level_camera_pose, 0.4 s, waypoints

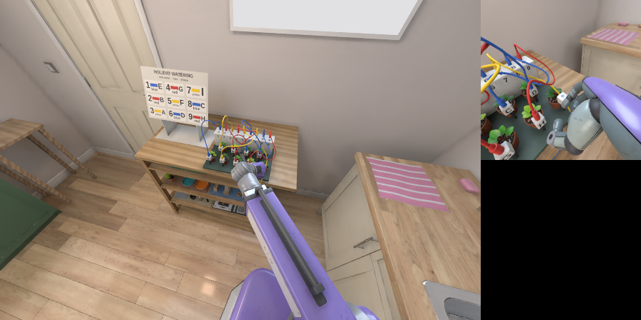R 66 651 539, -24 76 60, 97 13 22, 8, tips 17 28 104, 18 67 105, 7 36 86, -8 32 78, -18 32 70. Base. Head 25 48. Camera 1678, 0 74 67, 100 0 0
R516663385476576560597513522008t500500500i500500500m500500500r500500500l500500500 B500500500 E500500

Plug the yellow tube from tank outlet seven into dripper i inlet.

R524682372481589541598517510008
